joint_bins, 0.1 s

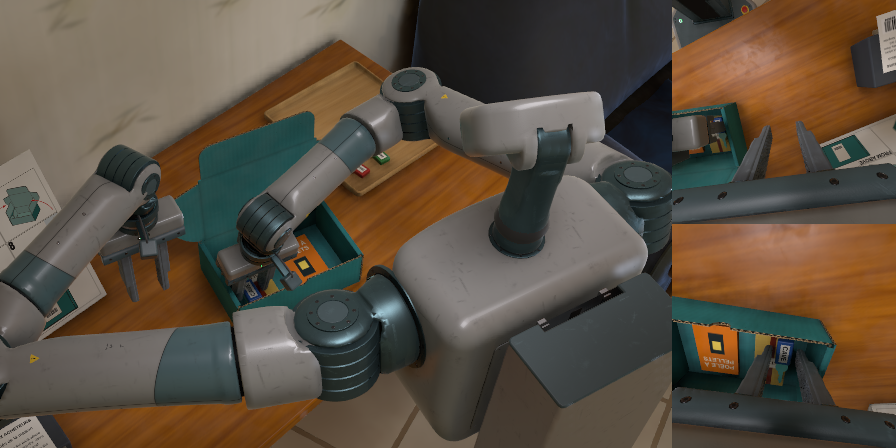R joints 77 -8 -100 101 -119 91 -69, 457 178 40, 25 0 -97, -1 100 0, 39. L joints 79 71 -74 131 90 -96 60, 441 363 183, 0 0 -100, 0 100 0, 40. Torso joints 696. Base. Camera -455 596 1420, 54 -35 -77, -49 -87 5

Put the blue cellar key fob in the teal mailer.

128 128 128 128 128 128 128 71 128 128 128 128 128 128 128 80 128 128 128 128
